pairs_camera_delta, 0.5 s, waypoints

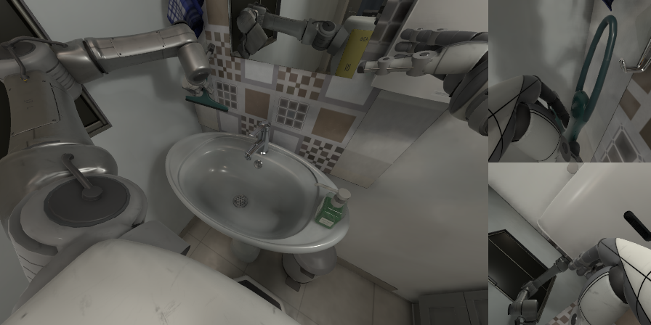R 232 -178 261, -60 -53 61, 79 -51 34, 104, tips 9 -10 133, 25 112 135, 7 113 135, -11 113 131. L -166 -304 704, 32 13 94, 89 29 -35, 9, tips 17 -32 122, 20 -67 124, 7 -48 68, -11 -46 60. Camera 1389, 0 -67 -74

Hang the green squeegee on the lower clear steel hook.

R: rotation rx=+0.1 ry=-0.1 rz=+0.0 | L: position x=+18 y=-7 z=+33 rotation rx=-0.7 ry=-1.4 rz=-1.4 grip=-9 thumb thumb_x=+7 thumb_y=-23 thumb_z=-9 index index_x=+2 index_y=+20 index_z=-11 middle middle_x=+0 middle_y=+0 middle_z=+0 ring ring_x=+0 ring_y=+1 ring_z=+1
